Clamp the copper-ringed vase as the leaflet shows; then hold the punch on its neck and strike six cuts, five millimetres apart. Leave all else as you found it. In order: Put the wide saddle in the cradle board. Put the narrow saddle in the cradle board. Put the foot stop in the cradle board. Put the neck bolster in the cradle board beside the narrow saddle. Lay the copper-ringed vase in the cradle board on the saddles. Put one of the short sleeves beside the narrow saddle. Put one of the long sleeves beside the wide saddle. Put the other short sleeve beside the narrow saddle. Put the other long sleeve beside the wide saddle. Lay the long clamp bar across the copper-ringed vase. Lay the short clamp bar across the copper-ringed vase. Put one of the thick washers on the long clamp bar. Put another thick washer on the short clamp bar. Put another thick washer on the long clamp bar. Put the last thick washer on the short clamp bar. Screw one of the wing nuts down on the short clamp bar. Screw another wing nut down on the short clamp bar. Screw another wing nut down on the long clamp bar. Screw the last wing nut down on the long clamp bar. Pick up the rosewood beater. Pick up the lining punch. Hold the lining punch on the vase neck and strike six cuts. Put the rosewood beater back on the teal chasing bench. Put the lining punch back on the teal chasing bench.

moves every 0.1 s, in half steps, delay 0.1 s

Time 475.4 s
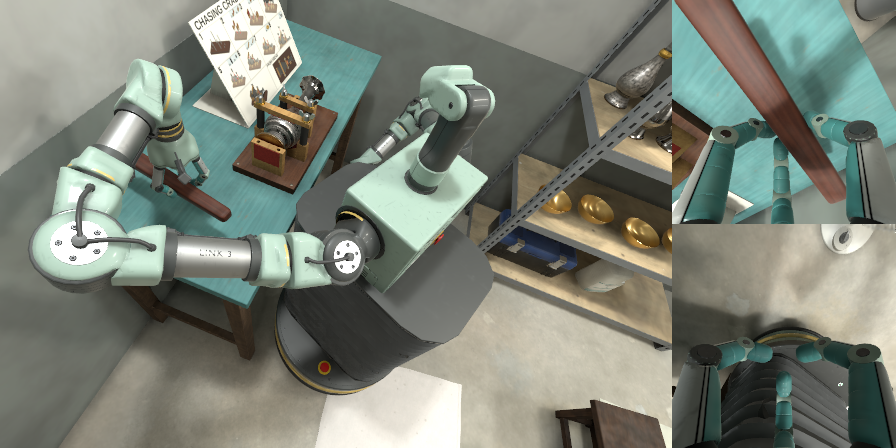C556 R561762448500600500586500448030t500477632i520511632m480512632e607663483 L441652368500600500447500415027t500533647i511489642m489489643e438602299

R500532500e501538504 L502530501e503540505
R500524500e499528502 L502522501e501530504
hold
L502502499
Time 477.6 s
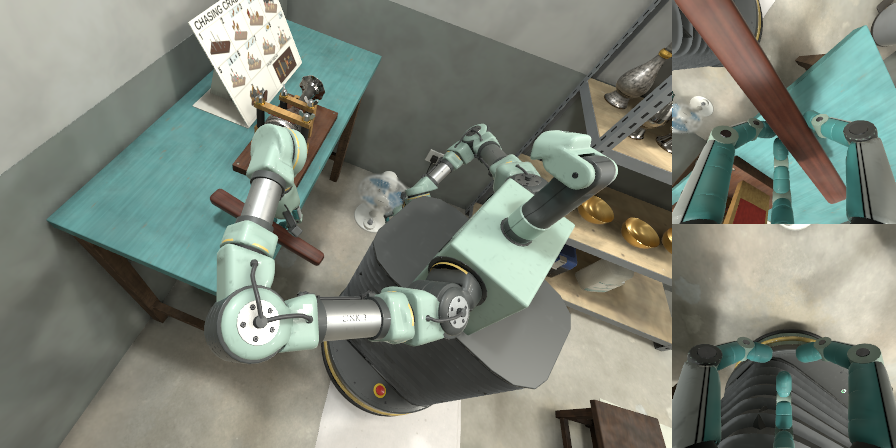C556 R613768430500600500586500449030t500477632i520511632m480512632e658670465 L494657350500600500448500415027t500533647i511489642m489489643e490610281

hold
hold
hold
hold
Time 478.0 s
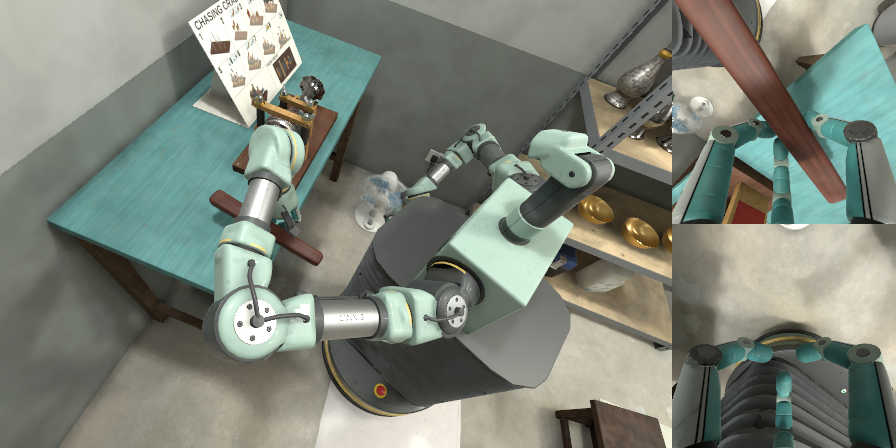C556 R613769430500600500586500449030t500477632i520511632m480512632e659670465 L493658350500600500448500415027t500533647i511489642m489489643e490610281

hold
hold
hold
Rt500494505i505503505m495503505
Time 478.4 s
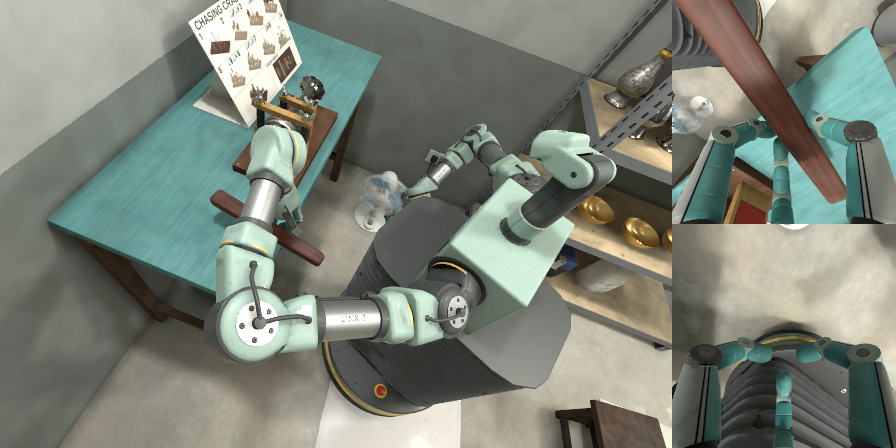C556 R613769430500600500586500449030t500477632i520511632m480512632e659670465 L493658350500600500448500415027t500533647i511489642m489489643e490610281

Rt500481512i520512514m481511514
Rt500458516i533519516m467519516
Rt500454510i540523509m460523509
Rt500462502i533519501m467519501
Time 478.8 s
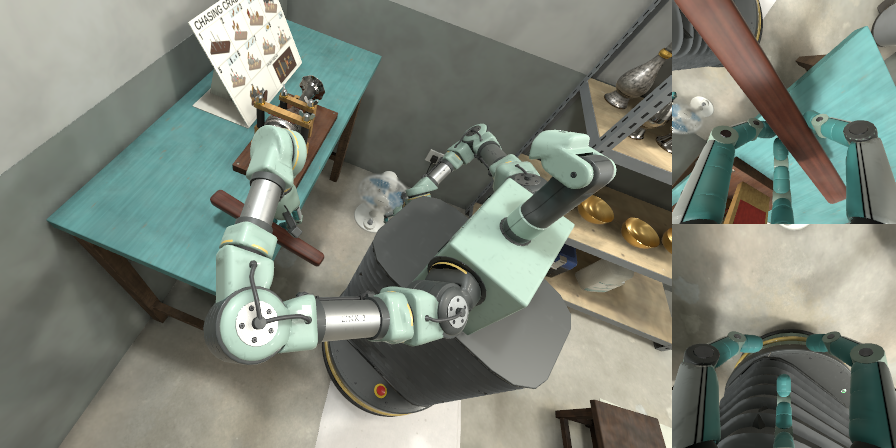C556 R613769430500600500586500449071t500457646i538522646m462522646e659670465 L493658350500600500448500415027t500533647i511489642m489489643e490610281

Rt500479497
hold
Rm497502499
R501500498t500504499i498499499m502499499
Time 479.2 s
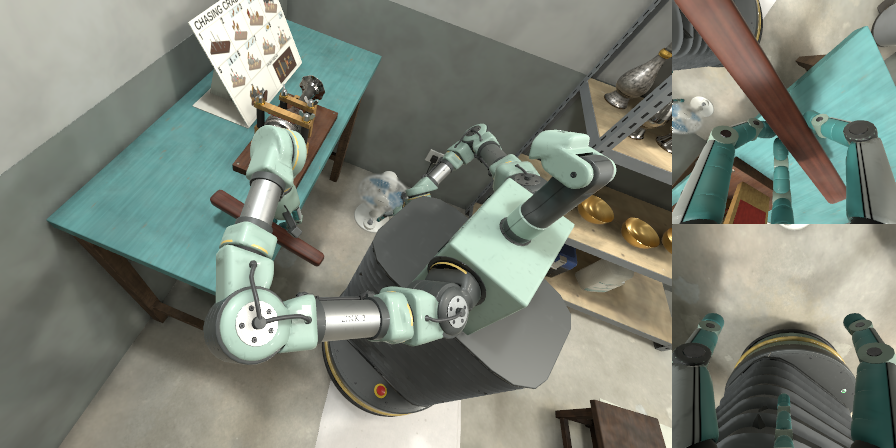C556 R613769430500600500586500449142t500418647i570540647m430540647e659670465 L493658350500600500448500415027t500533647i511489642m489489643e490610281

R494512492494498500500t500513500i490495500m509495500
R487528486487494501500t500513500i490495500m509495500
R477550477477490500500t500510500i490495500m509495500
R469568469469486500500t500506499i497498499m508496499
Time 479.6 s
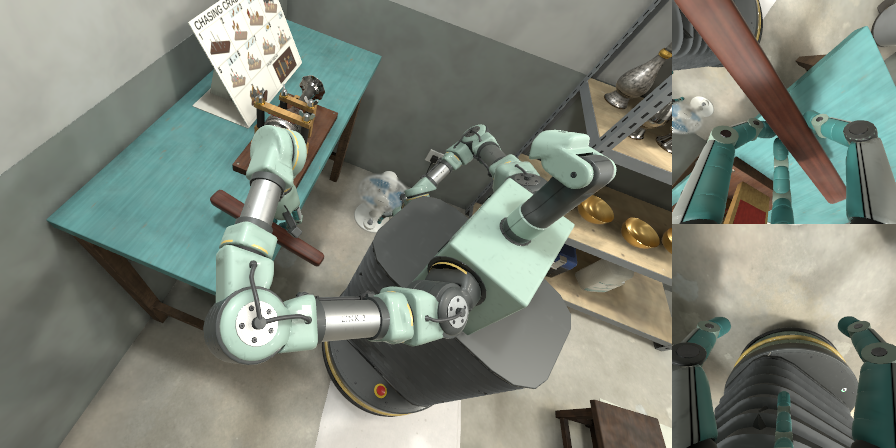C556 R612770429500600497586499450127t500429647i562536647m437536647e658671465 L493658350500600500448500415027t500533647i511489642m489489643e490610281

R464582465463484498500t500504500i497498500m503499500
R461588462461484498500t500503500i497498500m503498500
R459590462461484498500t500497501i495497501m504498501
R457588459462486496500t500498500i499499500m501499500
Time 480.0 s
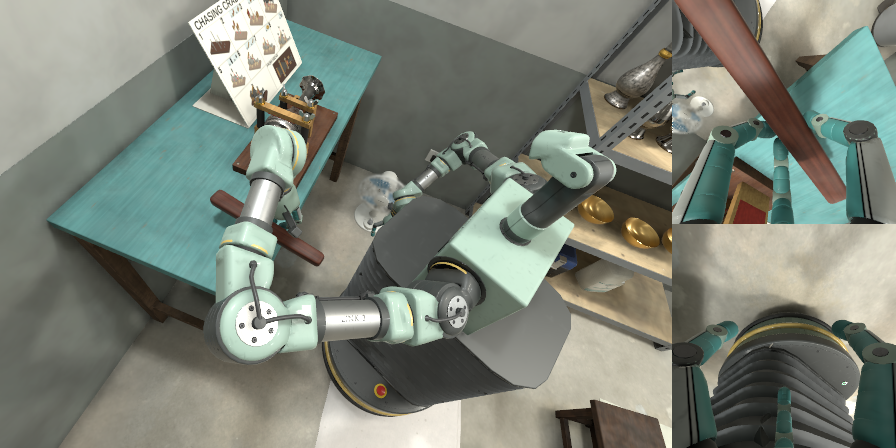C556 R607783423503598478590488459115t500436647i557533647m443533647e650679462 L493658350500600500448500415027t500533647i511489642m489489643e490610281

R464584457466488497500t500499500i499499500m501499500
R471576455472490496500t500506500i494496500m505497500
R484566454480492499500t500502500i500500499m500500499
R494558455488494499500t500505500i495497500m505497500
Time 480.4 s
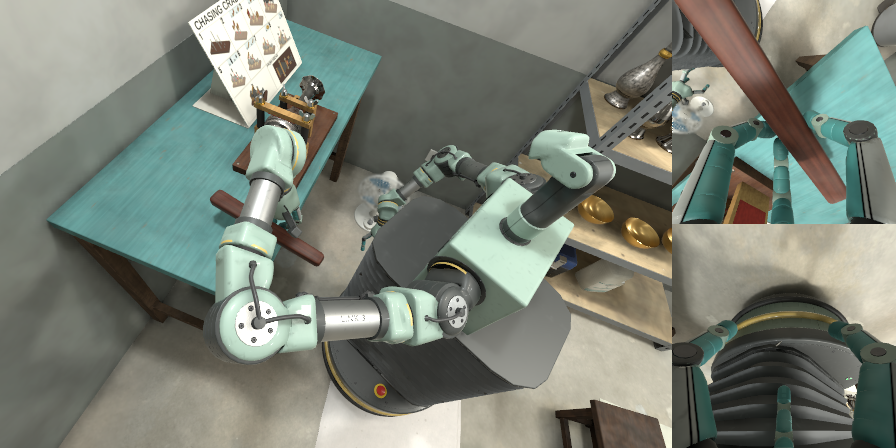C556 R600798415507591459593478469110t500435647i554531647m447531647e639691455 L493658350500600500448500415027t500533647i511489642m489489643e490610281

R502552453t500499500i503502500m497502500
R506548454m497502500
R508542455499500502500
R509538461
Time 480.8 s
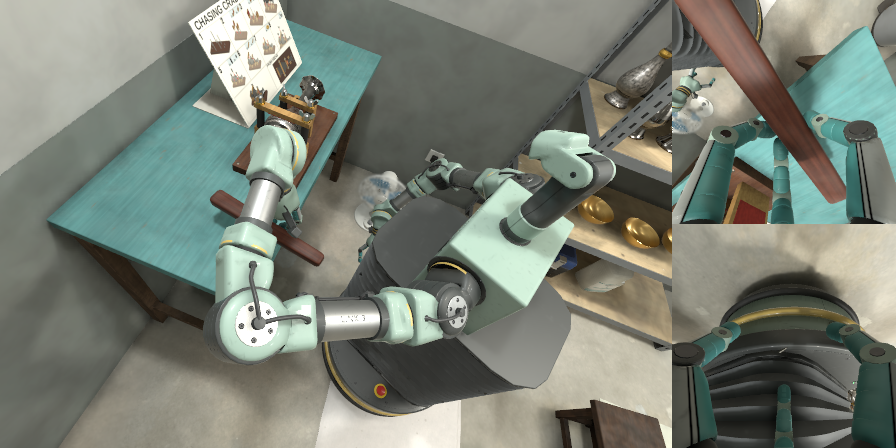C556 R599808407509588454593476473108t500437647i553531647m447531647e635700447 L493658350500600500448500415027t500533647i511489642m489489643e490610281

R508524471
R504512486
hold
hold
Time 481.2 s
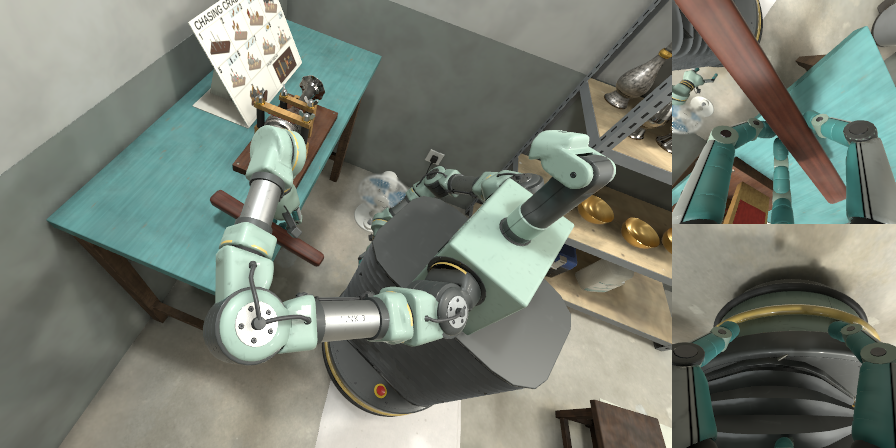C556 R601813402509588454593477473111t500436647i555531647m445532647e634704443 L493658350500600500448500415027t500533647i511489642m489489643e490610281

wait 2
R493500494t500505500i498499500m502499500
R488504491t500507500i491495500m509495500
R488510491
R493516494t500502500i497498500m503498500
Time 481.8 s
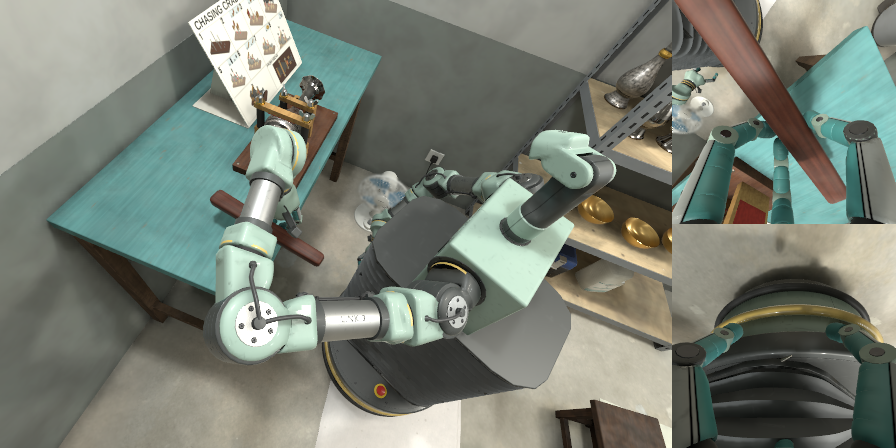C556 R599814401509588454593477473100t500442647i550529647m450529647e634705442 L493658350500600500448500415027t500533647i511489642m489489643e490610281

R499518498i498499500m503498500
R501518498
R502514501t500503500
R502510501t500505500
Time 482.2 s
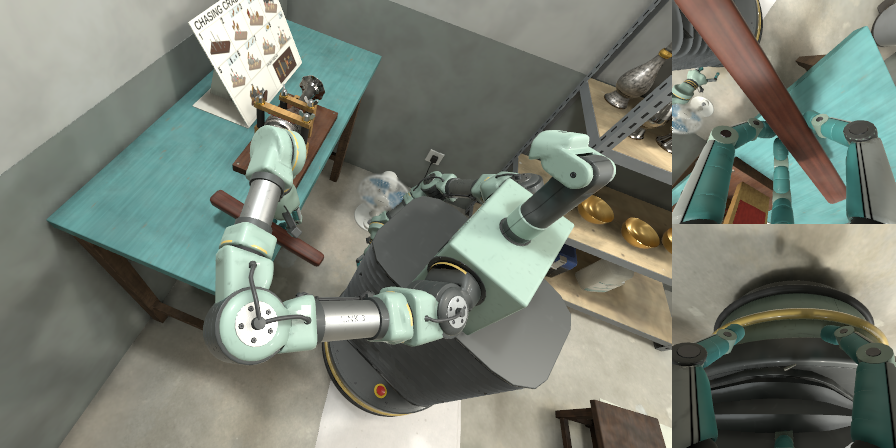C556 R599817400509588454593477473094t500442647i547527647m454527647e632707439 L493658350500600500448500415027t500533647i511489642m489489643e490610281

R500506500t500503500i496498500m504498500
R498502499t500502500i499500500m500500499
R495500503i497498500m503498500
R493498504i501500500m498501500
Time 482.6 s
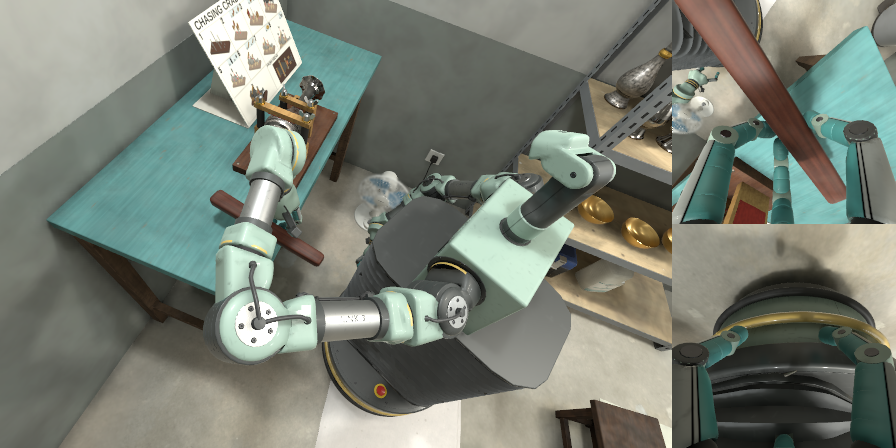C556 R598818401509588454593477473088t500446647i545526647m456526647e632708438 L493658350500600500448500415027t500533647i511489642m489489643e490610281

R488498507
R485498508
R485498510
R485498510
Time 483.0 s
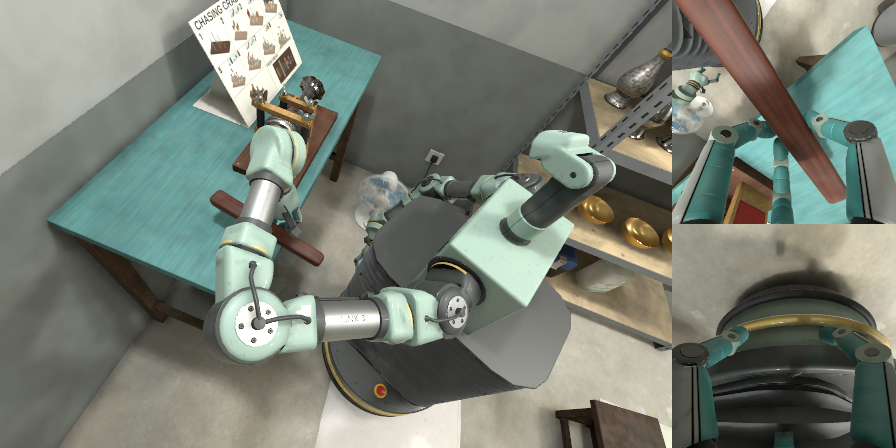C556 R596819402509588454593477473090t500447647i545526647m454527647e630708437 L493658350500600500448500415027t500533647i511489642m489489643e490610281

R485496508
R485496508
R483496508
R483498508
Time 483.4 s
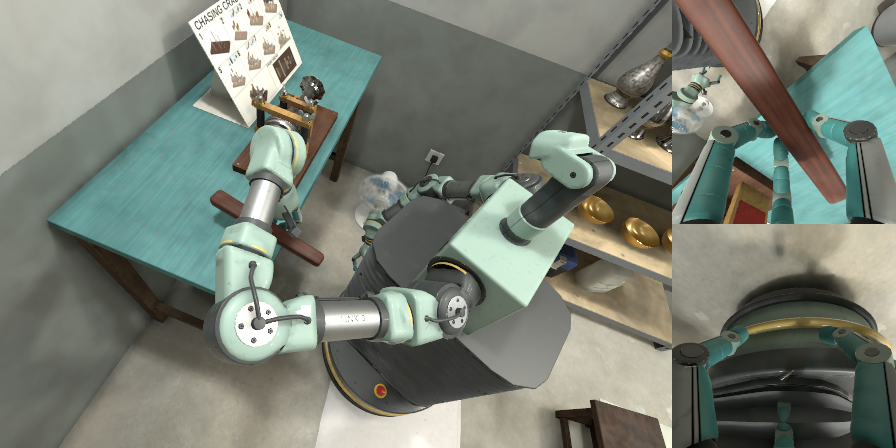C556 R594818403509588454593477473090t500447647i545526647m454527647e628708436 L493658350500600500448500415027t500533647i511489642m489489643e490610281

hold
hold
hold
hold
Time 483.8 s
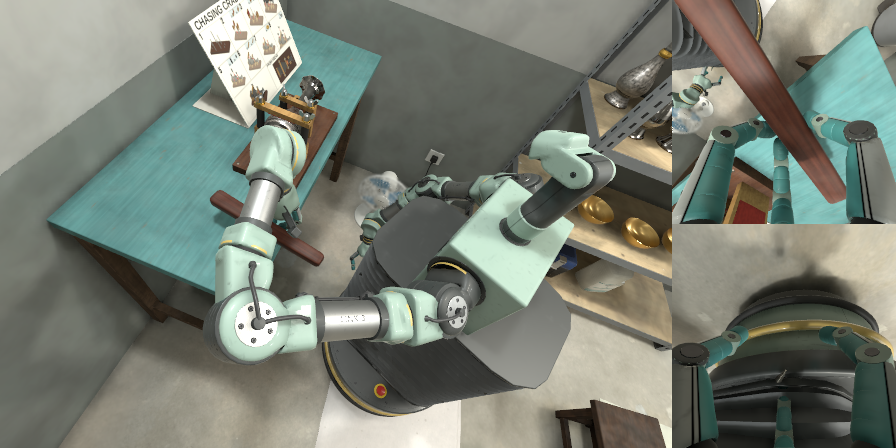C556 R592818404509588454593477473090t500447647i545526647m454527647e627708436 L493658350500600500448500415027t500533647i511489642m489489643e490610281

R496498501
R491498504
R484498504
R482496503
R482496503m501499500
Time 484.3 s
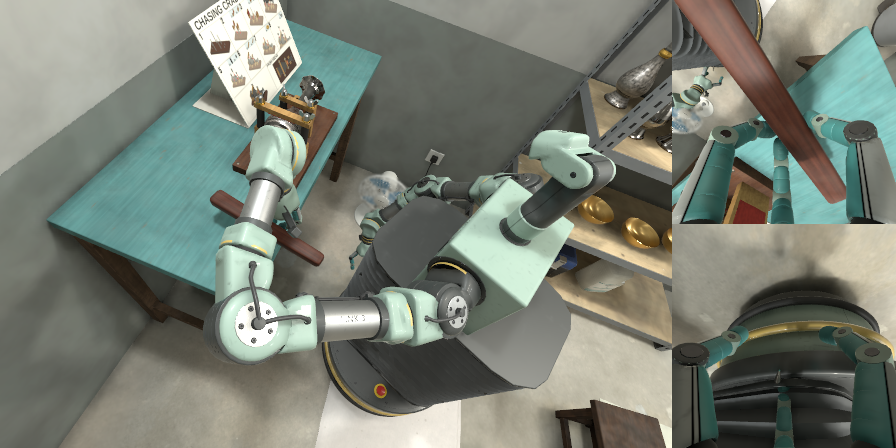C556 R591819405509588454593477473090t500447647i545526647m454527647e626709435 L493658350500600500448500415027t500533647i511489642m489489643e490610281

R483498502
R481498501m500499500
R482498499
R482496499
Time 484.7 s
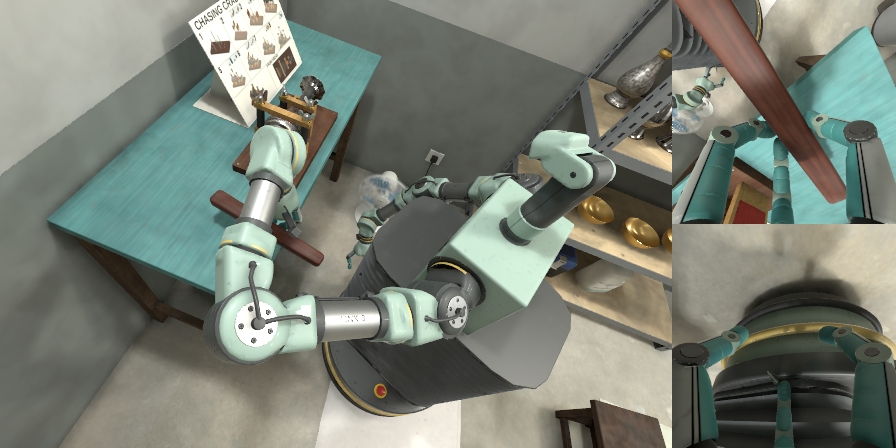C556 R587819405509588454593477473090t500447647i545526647m454527647e623709433 L493658350500600500448500415027t500533647i511489642m489489643e490610281

R482496499
R482496497
R483498495
R486498496
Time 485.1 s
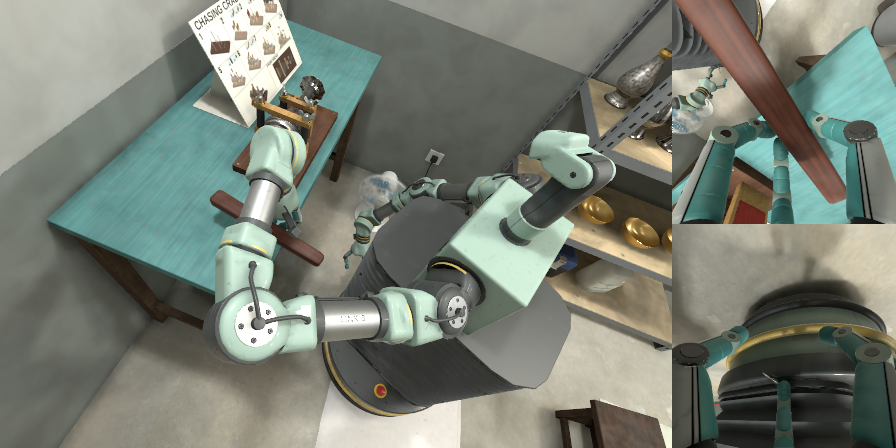C556 R584818405509588454593477473090t500447647i545526647m454526647e620709432 L493658350500600500448500415027t500533647i511489642m489489643e490610281

R488498497
R492498498
hold
hold
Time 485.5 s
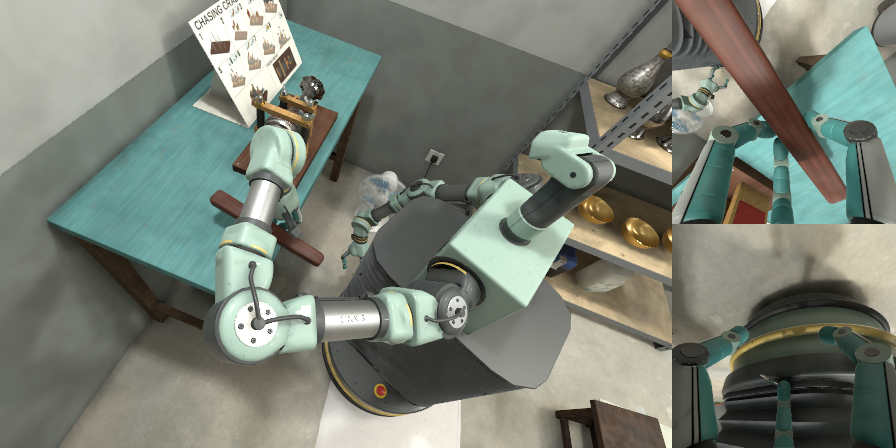C556 R582818405509588454593477473090t500447647i545526647m454526647e618709430 L493658350500600500448500415027t500533647i511489642m489489643e490610281

hold
R503492503
R504484507
R506470510
R504462507
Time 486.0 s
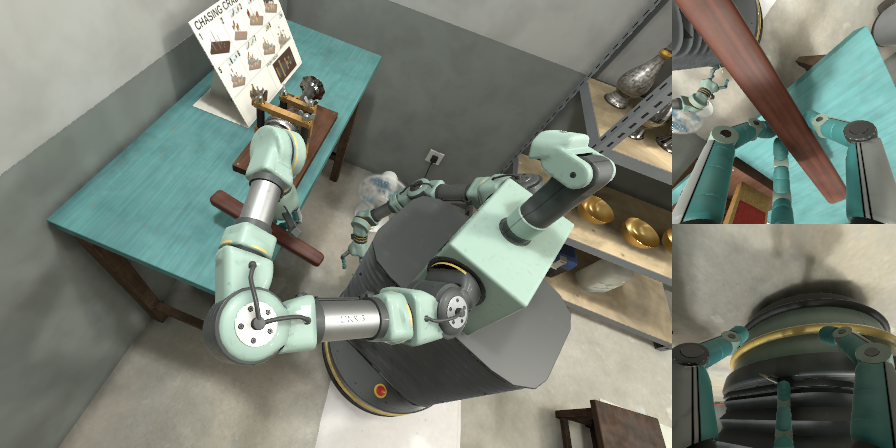C556 R582818405509588454593477473090t500447647i545526647m454526647e619709431 L493658350500600500448500415027t500533647i511489642m489489643e490610281

R503468505
hold
hold
R502496499
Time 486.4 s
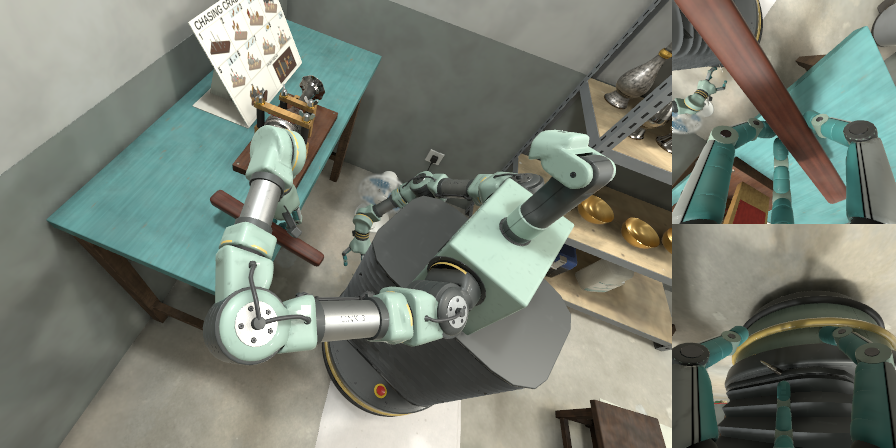C556 R582813406509588454593477473090t500447647i545526647m454526647e621705436 L493658350500600500448500415027t500533647i511489642m489489643e490610281

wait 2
Rm500501500
Rt500496501i504503501m496503501
Rt500488502i512507502m488507502
Rt500479501i519511501m484509501
Rt500477499i518510499m480512499
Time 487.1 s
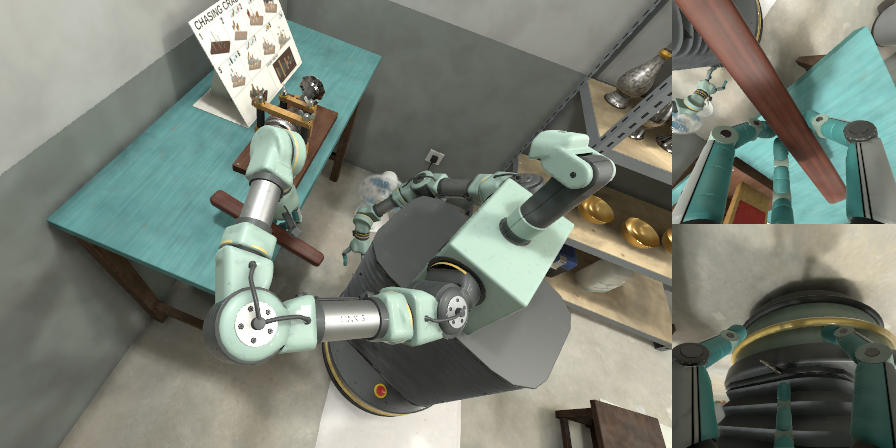C556 R582813406509588454593477473100t500442648i550529648m450529648e621705436 L493658350500600500448500415027t500533647i511489642m489489643e490610281

Rt500486498i512507498
Rt500493498i508505498m491505498
Rt500497499
hold
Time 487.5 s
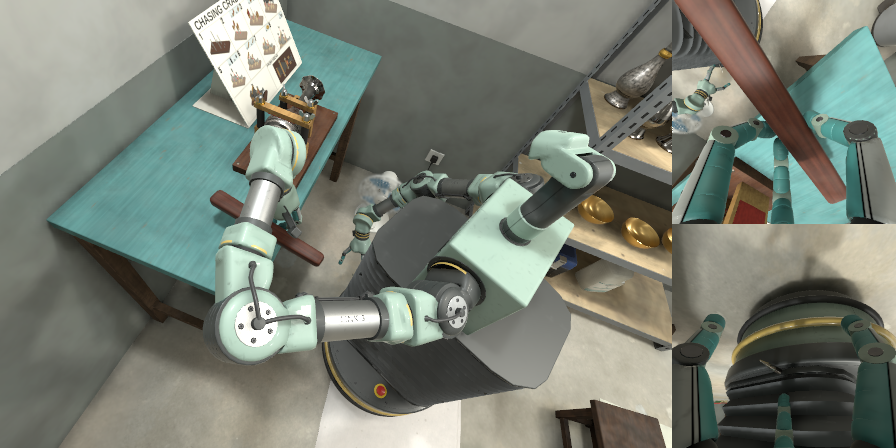C556 R582813406509588454593477473142t500420647i568539647m430541647e621705436 L493658350500600500448500415027t500533647i511489642m489489643e490610281

Rt500498500
R501496498t500506500i496498500m504498500
R498494491507500498500t500513500i490494500m511494500
R495492480515500498500i490494500m510494500
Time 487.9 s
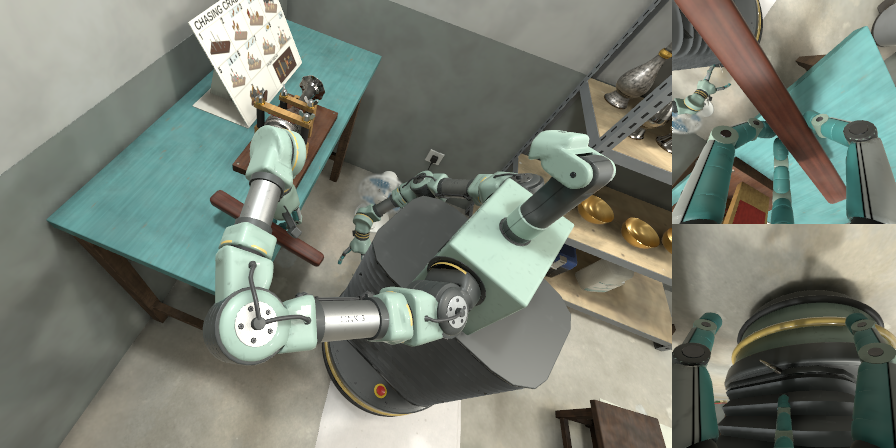C556 R582813406509588454593477473142t500419647i570541647m430540647e621705436 L493658350500600500448500415027t500533647i511489642m489489643e490610281

R494488469521498498500t500509500i491494500m509495500
R494486461523498498500t500506500i491494500m509494500e465476507
R495486459525500499500t500505500i491495500m510494500
R493486459525500499500t500505500i491495500m509495500
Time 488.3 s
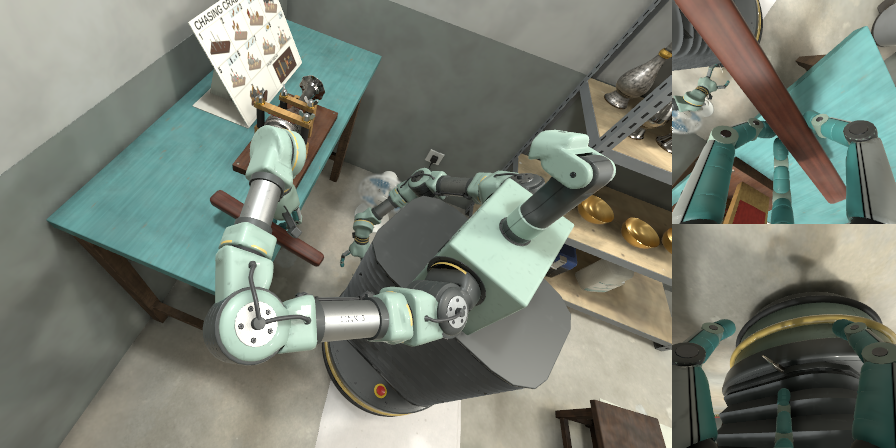C556 R581812402510592463593478471117t500433647i557533647m443533647e618703438 L493658350500600500448500415027t500533647i511489642m489489643e490610281

R493486459526500497500t500506500i490495500m510495500
R492486461526500497500t500507500i490495500m510495500
R494492467521500498500t500508500i490494500m510494500
R496498476517500498500t500508500i490494497m510494496
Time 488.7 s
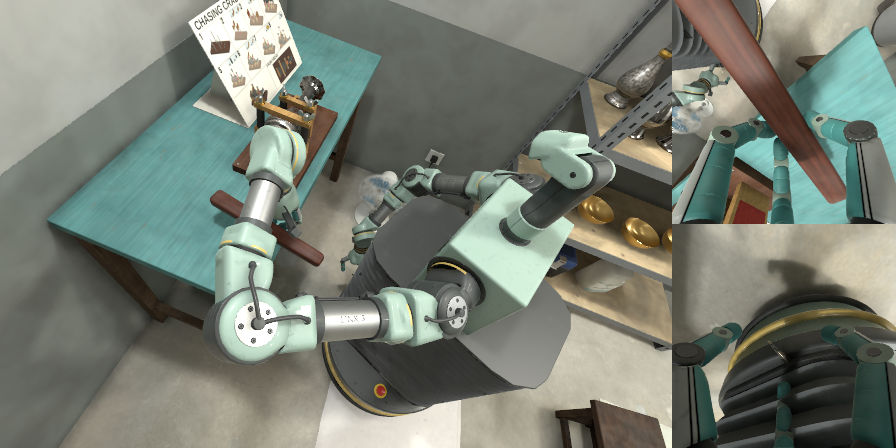C556 R580810396512597477593481468094t500441647i546527647m455526647e610700436 L493658350500600500448500415027t500533647i511489642m489489643e490610281

R497508487t500509500i490494492m510494492
R500512492504500499500t500508500i490494489m511494488
R502512499t500510498i491495489m508495490
Rt500512492i496498494m503498494
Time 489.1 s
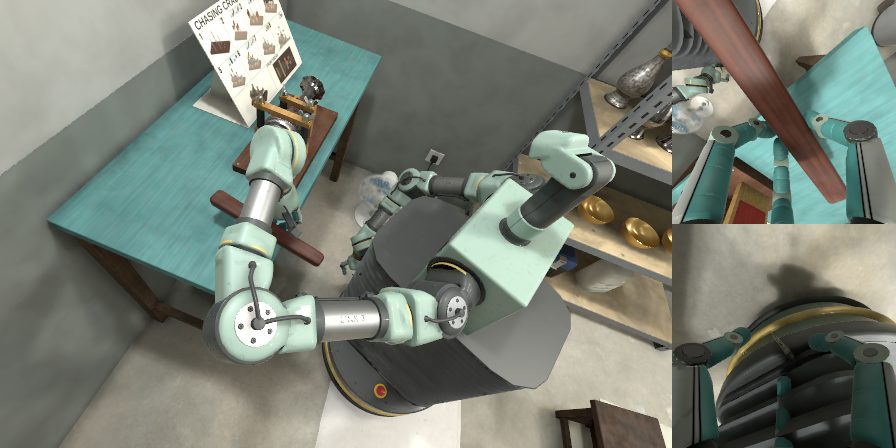C556 R579811393513598485593483467066t500451647i532519640m468518639e607700433 L493658350500600500448500415027t500533647i511489642m489489643e490610281

Rt500512489i497498497m502499497
R501498498t500511490i501500500m500500499
Rt500506499i496497497m504497498
Rt500497503i499500499m501500500
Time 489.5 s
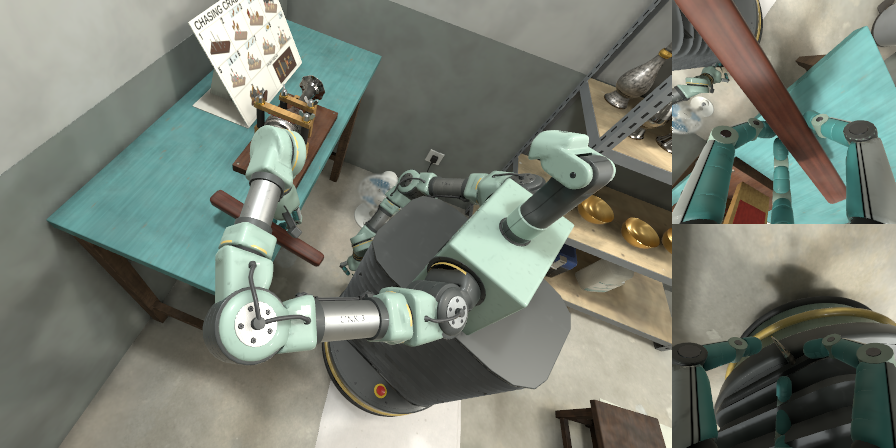C556 R579812393513598485593483467049t500466637i527516634m473516633e607701432 L493658350500600500448500415027t500533647i511489642m489489643e490610281

Rt500499499
Rt500501496i499500500m501500500
Rt500503497i497498499m504498498
Rt500502497i501500500m499500500
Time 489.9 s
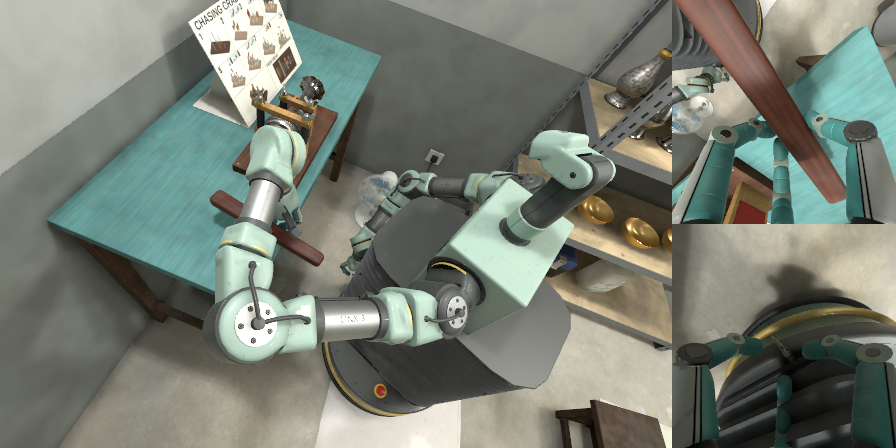C556 R579812392513598485593483467046t500467636i526515632m474515633e607701432 L493658350500600500448500415027t500533647i511489642m489489643e490610281

hold
hold
R500498500499486504500
R500498500498468508500e502502501
